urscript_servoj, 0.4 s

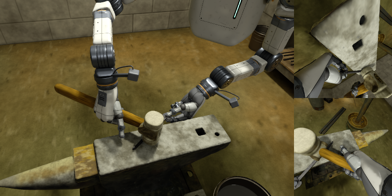R joints 62 40 -74 77 74 -66 43, 491 -141 2, -42 28 -86, 90 0 -44, 0, tips 63 97 78, 21 30 74, 5 29 62, -12 29 56, -27 33 62. L joints -15 8 -29 114 8 -42 167, 402 -24 -1, 79 -61 4, -5 -1 100, 0, tips 14 -40 124, 24 -53 125, 6 -53 125, -10 -43 56, -22 -41 51. Torso joints 457. Camera 850 93 539, -64 -29 -71, -47 88 6
servoj([1.0860, 0.6961, -1.2961, 1.3412, 1.2974, -1.1439, 0.7518]) # right
rq_move(255) # right
set_thumb([0.063, 0.097, 0.078]) # right
set_index([0.021, 0.030, 0.074]) # right
set_middle([0.005, 0.029, 0.062]) # right
set_ring([-0.012, 0.029, 0.056]) # right
set_little([-0.027, 0.033, 0.062]) # right
servoj([-0.2652, 0.1342, -0.5002, 1.9831, 0.1314, -0.7301, 2.9192]) # left
rq_move(255) # left
set_thumb([0.014, -0.040, 0.124]) # left
set_index([0.024, -0.053, 0.125]) # left
set_middle([0.006, -0.053, 0.125]) # left
set_ring([-0.010, -0.043, 0.056]) # left
set_little([-0.022, -0.041, 0.051]) # left
set_torso([0.457])

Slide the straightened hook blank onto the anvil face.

servoj([1.1674, 0.7951, -1.2170, 1.3997, 1.3917, -1.2667, 0.7000]) # right
set_thumb([0.064, 0.096, 0.079]) # right
set_index([0.022, 0.031, 0.066]) # right
set_middle([0.006, 0.033, 0.057]) # right
set_ring([-0.012, 0.032, 0.050]) # right
set_little([-0.027, 0.034, 0.059]) # right
servoj([-0.2676, 0.1346, -0.5010, 1.9844, 0.1299, -0.7281, 2.9185]) # left
rq_move(254) # left
set_thumb([0.017, -0.057, 0.117]) # left
set_index([0.022, -0.044, 0.122]) # left
set_middle([0.005, -0.043, 0.119]) # left
set_ring([-0.010, -0.043, 0.055]) # left
set_little([-0.021, -0.041, 0.051]) # left
